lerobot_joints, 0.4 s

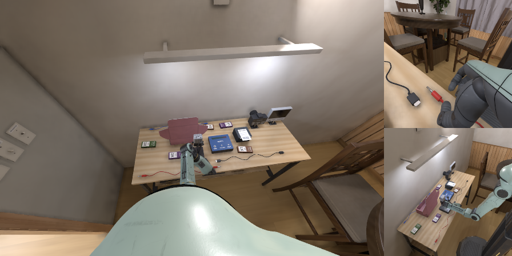R joints 8 11 73 -41 -106 158, 455 -227 32, 17 -47 -87, -94 -35 0, 16, tips 22 31 128, 23 81 130, 8 52 90, -14 48 80. Torso joints 771. Base. Camera 106 -14 947, 63 -12 -77, -19 -98 0
{"j1.pos": 7.9, "j2.pos": 10.9, "j3.pos": 73.2, "j4.pos": -41.3, "j5.pos": -105.8, "j6.pos": 158.3, "grip.pos": 14, "thumb_x.pos": 22.5, "thumb_y.pos": 31.3, "thumb_z.pos": 128.4, "index_x.pos": 23.0, "index_y.pos": 80.9, "index_z.pos": 130.3, "middle_x.pos": 8.1, "middle_y.pos": 52.5, "middle_z.pos": 89.6, "ring_x.pos": -13.7, "ring_y.pos": 48.4, "ring_z.pos": 79.7, "t1.pos": 771.4, "forward.pos": 0.0, "left.pos": 0.0, "turn_left.pos": 0.0}

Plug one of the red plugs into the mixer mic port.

{"j1.pos": 10.9, "j2.pos": 12.4, "j3.pos": 69.3, "j4.pos": -40.5, "j5.pos": -102.6, "j6.pos": 157.5, "grip.pos": 14, "thumb_x.pos": 22.5, "thumb_y.pos": 31.3, "thumb_z.pos": 128.4, "index_x.pos": 23.0, "index_y.pos": 81.0, "index_z.pos": 130.3, "middle_x.pos": 8.8, "middle_y.pos": 52.4, "middle_z.pos": 89.7, "ring_x.pos": -13.7, "ring_y.pos": 48.4, "ring_z.pos": 80.5, "t1.pos": 771.3, "forward.pos": -0.1, "left.pos": 0.0, "turn_left.pos": 0.0}
